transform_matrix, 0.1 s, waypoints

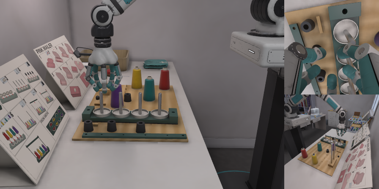R 689 136 157, 0 0 -100, -91 -42 0, 40, tips 0 -28 147, 27 -9 146, 17 22 147, -16 23 146, -27 -9 147. Base. Camera 562 1058 471, -1 -94 -35, -100 1 1
matrix: 0.420 -0.908 0.003 0.689 -0.908 -0.420 -0.001 0.136 0.002 -0.003 -1.000 0.157; gripper: 0.040; thumb: 0.000 -0.028 0.147; index: 0.027 -0.009 0.146; middle: 0.017 0.022 0.147; ring: -0.016 0.023 0.146; little: -0.027 -0.009 0.147
base: 0.000 0.000 0.000

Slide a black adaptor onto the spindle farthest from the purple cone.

matrix: 0.444 -0.896 0.002 0.670 -0.896 -0.444 0.001 0.174 0.000 -0.002 -1.000 0.108; gripper: 0.041; thumb: 0.000 -0.029 0.147; index: 0.027 -0.009 0.147; middle: 0.017 0.023 0.147; ring: -0.016 0.022 0.147; little: -0.027 -0.009 0.146
